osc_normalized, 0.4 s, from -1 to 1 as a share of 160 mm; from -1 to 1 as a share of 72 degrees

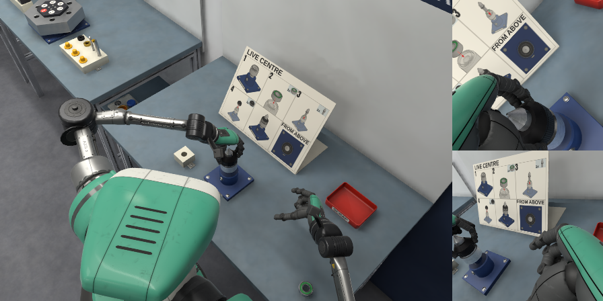R 453 -31 201, -21 79 -57, 97 25 -1, 62, tips 15 -6 124, 15 99 125, 6 44 75, -10 40 66, -21 39 59. L 478 243 136, 0 0 -100, -98 21 0, 50, tips 16 -15 124, 24 -79 125, 6 -79 125, -10 -42 56, -22 -42 51. Base. Camera -60 -335 1170, 42 46 -78, 74 -68 0

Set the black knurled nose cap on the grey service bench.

[0.000, 0.000, 0.000, 0.000, 0.000, 0.000, -0.31, 0.000, 0.000, 0.000, 0.000, 0.000, 0.000, 0.000, 0.000, 0.000, 0.000, 0.000, 0.000, 0.000, 0.000, 0.000, -0.002, -0.008, 0.009, -0.002, -0.007, 0.579, 0.28, -0.004, 0.007, 0.006, -0.003, -0.006, 0.006, 0.000, 0.000, 0.000, 0.000, 0.000, 0.000, 0.000, 0.000, 0.000, 0.000, 0.000, 0.000]
